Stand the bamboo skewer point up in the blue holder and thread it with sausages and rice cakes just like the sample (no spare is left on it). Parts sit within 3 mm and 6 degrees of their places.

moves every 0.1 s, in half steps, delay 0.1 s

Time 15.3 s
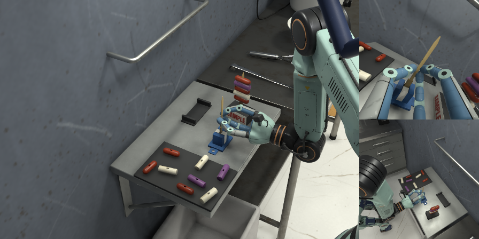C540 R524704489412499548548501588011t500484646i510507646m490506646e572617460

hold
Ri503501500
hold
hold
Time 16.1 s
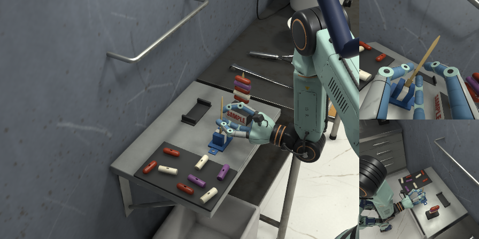C540 R524704489412500548548501588027t500479647i519510647m481511647e572617460

R537488477498500499500t500494500i505503500m496503500
R533486467489490495500m495503500
R514486460477478492500
R494490460470474489500
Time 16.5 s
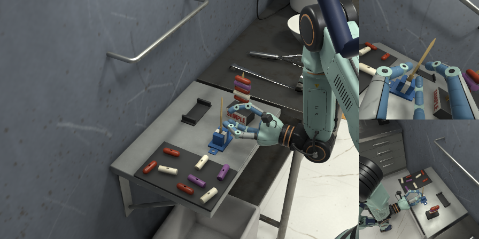C540 R530701483410505543543506590036t500474647i522513647m478513647e578610459

R477494463468472483500
R469494466469470481500
R468494468469472477500
R468494470471474472500
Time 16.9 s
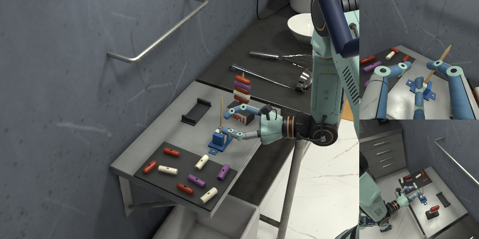C540 R526700475405521524528521594038t500473647i524513647m476514647e578601453

R467496472475476469500
R465498475476480467500
R464500477477482463500
R460500482482484461500
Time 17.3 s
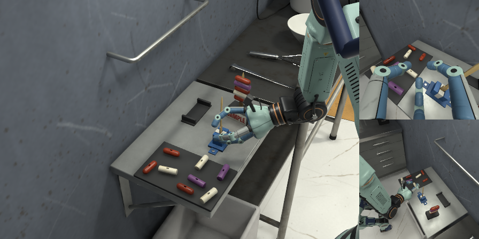C540 R518700468412547498518537591038t500473647i524513647m476514647e572587440

R458502485486486458500
R457506489489488457500
R457508494491492456500
R453510501496494456500
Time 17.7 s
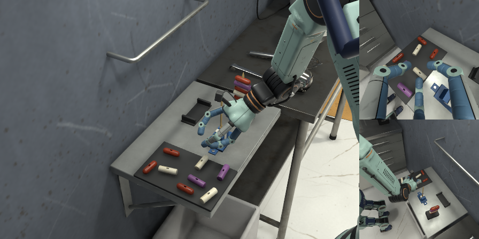C540 R509702465431571484521540589038t500473647i524513647m476514647e565582431

R452514504501496454500
R451518511505500454500
R449520516509504456500
R445522523515506458500
